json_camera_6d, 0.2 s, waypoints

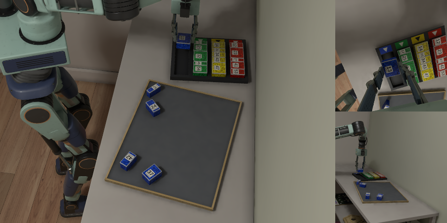R 60 -274 1731, -1 62 78, 99 9 -5, 49. Base. Camera 1288, 2 -62 -79
{"arm": {"position": [0.060, -0.274, 1.731], "rotation": [0.104, -0.778, 0.620, 0.994, 0.090, -0.055], "gripper": 0.049}, "base": [0.000, 0.000, 0.000]}

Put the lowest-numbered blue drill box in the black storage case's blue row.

{"arm": {"position": [0.057, -0.277, 1.747], "rotation": [0.052, -0.787, 0.615, 0.999, 0.047, -0.024], "gripper": 0.043}, "base": [0.000, 0.000, 0.000]}
